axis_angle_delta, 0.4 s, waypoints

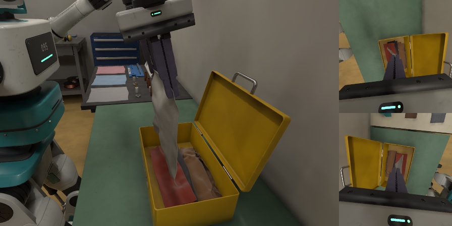R 484 -303 360, 24 1 -97, -97 -4 -25, 2. L 474 -75 349, 24 1 -97, 97 3 24, 3. Base. Camera 398 -687 511, 19 87 -46, 98 -20 3

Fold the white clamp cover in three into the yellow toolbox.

right position: -0.7 -0.7 -3.3; rotation: -0.08 1.00 0.01 2.8; gripper: 0.0
left position: -0.7 -0.6 -3.3; rotation: -0.15 0.99 0.00 2.4; gripper: 0.1
base: 0.0 0.0 0.0
